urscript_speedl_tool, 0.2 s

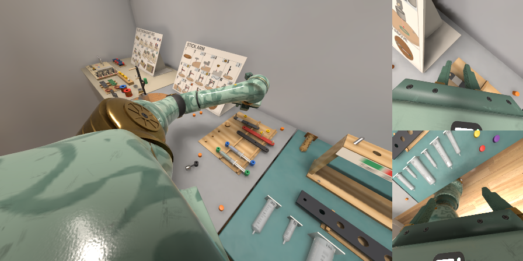R 291 203 -194, 0 100 0, 41 0 -91, 110. L 226 378 540, 13 76 64, 96 6 -28, 30. Base. Head 66 46. Camera 458, 0 72 70, 100 0 0

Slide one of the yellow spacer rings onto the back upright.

speedl(in_tool([0.000, 0.000, 0.000, 0.00, 0.00, 0.00]), a=5) # right
rq_move(0) # right
speedl(in_tool([0.004, 0.104, 0.082, -0.25, -0.52, 0.11]), a=5) # left
rq_move(186) # left
set_base([0.000, 0.000, 0.00])
set_head([0.00, 0.00])
